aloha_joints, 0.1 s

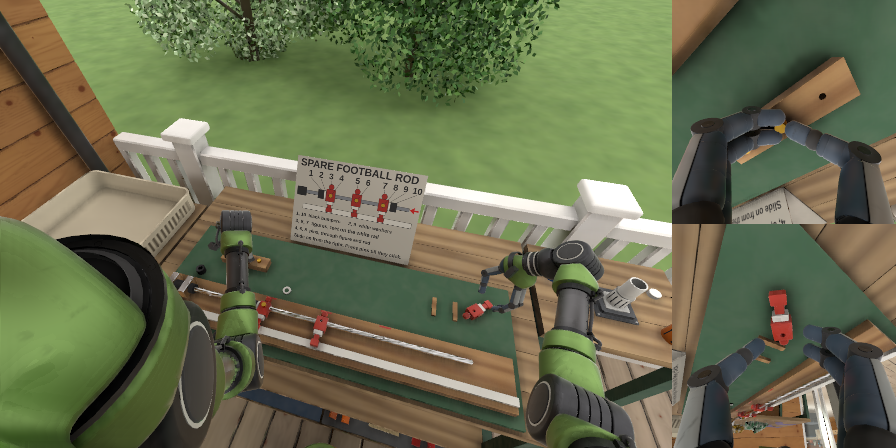R joints 2 40 55 43 -84 132, 676 -138 87, -28 20 -94, -60 -80 1, 42, tips 0 -30 145, 12 29 146, -12 29 146. L joints 40 15 88 -15 -66 -157, 482 587 37, -1 0 -100, 48 88 0, 1, tips 0 10 128, 12 -8 130, -12 -8 130. Torso joints 630. Base. Head 29 47. Camera 103 39 837, 60 33 -73, 48 -88 0
[0.690, 0.264, 1.534, -0.268, -1.150, -2.737, 0.01, 0.000, 0.010, 0.128, 0.012, -0.008, 0.130, -0.012, -0.008, 0.130, 0.031, 0.695, 0.952, 0.743, -1.471, 2.303, 0.33, 0.000, -0.030, 0.145, 0.012, 0.029, 0.146, -0.012, 0.029, 0.146, 0.630, 0.000, 0.000, 0.000, 0.498, 0.819]

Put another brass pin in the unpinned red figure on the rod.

[0.690, 0.268, 1.565, -0.264, -1.182, -2.747, 0.00, 0.000, 0.006, 0.126, 0.012, -0.006, 0.129, -0.012, -0.005, 0.129, 0.031, 0.695, 0.952, 0.743, -1.471, 2.303, 0.33, 0.000, -0.030, 0.145, 0.012, 0.029, 0.146, -0.012, 0.029, 0.146, 0.630, 0.000, 0.000, 0.000, 0.497, 0.819]
